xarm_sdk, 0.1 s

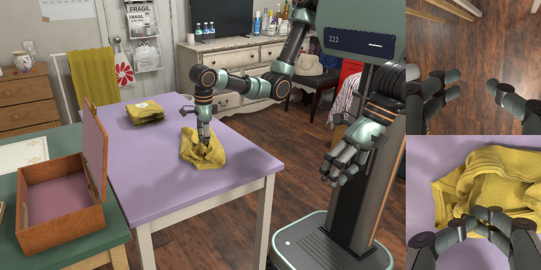R 511 -237 75, -1 -1 -100, -32 -95 1, 0, tips 0 -4 142, 12 6 144, -12 6 145. L 435 231 172, 42 -10 -90, -91 2 -42, 31, tips 0 25 146, 12 -23 147, -12 -23 147. Base. Camera 941 551 563, -42 -78 -46, -87 49 -3
right.set_servo_cartesian([511.0, -236.5, 74.7, 179.2, 0.1, -18.9])
right.set_gripper_position(0)
right.move_thumb(0.0, -4.5, 142.2)
right.move_index(11.5, 5.7, 144.4)
right.move_middle(-11.5, 6.4, 144.8)
left.set_servo_cartesian([434.7, 231.2, 171.7, -154.8, -4.6, -93.2])
left.set_gripper_position(209)
left.move_thumb(0.0, 24.6, 145.5)
left.move_index(11.5, -23.5, 146.8)
left.move_middle(-11.5, -23.5, 146.7)
base.move(0.0, 0.0, 0.0)

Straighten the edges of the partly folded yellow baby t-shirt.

right.set_servo_cartesian([513.2, -230.1, 69.4, 178.2, -0.1, -18.9])
right.move_thumb(0.0, 14.2, 131.1)
right.move_index(11.5, -10.2, 136.3)
right.move_middle(-11.5, -9.3, 137.3)
left.set_servo_cartesian([434.8, 231.0, 171.7, -154.8, -4.6, -93.2])
left.set_gripper_position(208)
left.move_thumb(0.0, 23.9, 145.4)
left.move_index(11.5, -23.6, 146.7)
left.move_middle(-11.5, -22.7, 146.6)
base.move(0.0, -0.1, 0.0)
